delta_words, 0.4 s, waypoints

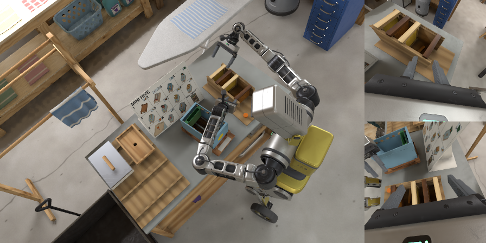R -6 1437 1057, -53 69 -48, -67 0 74, 110. L 37 1509 827, 35 65 67, 89 0 -46, 39. Base. Camera 2486, -15 89 42, 99 16 0

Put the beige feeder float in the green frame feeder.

R tipaway 0 open 1 L right 68 down 30 away 80 cw 21
